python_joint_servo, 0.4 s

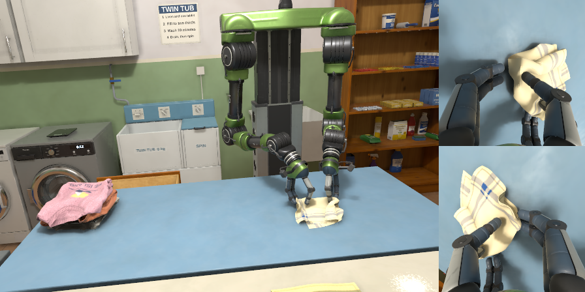R joints -23 -16 119 7 -47 163, 456 -62 884, 30 5 -95, -77 -57 -27, 27, tips 0 -26 145, 12 18 146, -12 18 146. L joints -24 -16 118 7 -47 163, 456 56 884, 30 -6 -95, 77 -58 27, 29, tips 0 25 145, 12 -21 147, -12 -21 146. Torso joints 668. Base. Camera 1482 -430 1458, -95 7 -31, 9 99 -6
right.servo_j([-0.402, -0.278, 2.073, 0.118, -0.819, 2.838])
right.gripper.move(0.027)
right.move_thumb(0.000, -0.026, 0.145)
right.move_index(0.012, 0.018, 0.146)
right.move_middle(-0.012, 0.018, 0.146)
left.servo_j([-0.413, -0.272, 2.067, 0.124, -0.817, 2.838])
left.gripper.move(0.029)
left.move_thumb(0.000, 0.025, 0.145)
left.move_index(0.012, -0.021, 0.147)
left.move_middle(-0.012, -0.021, 0.146)
torso.move(0.668)
base.move(0.000, 0.000, 0.000)

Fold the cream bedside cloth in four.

right.servo_j([-0.403, -0.285, 2.087, 0.116, -0.827, 2.839])
right.gripper.move(0.045)
right.move_thumb(0.000, -0.032, 0.145)
right.move_index(0.012, 0.032, 0.146)
right.move_middle(-0.012, 0.031, 0.146)
left.servo_j([-0.413, -0.279, 2.083, 0.124, -0.825, 2.839])
left.gripper.move(0.046)
left.move_thumb(0.000, 0.032, 0.146)
left.move_index(0.012, -0.031, 0.147)
left.move_middle(-0.012, -0.031, 0.147)
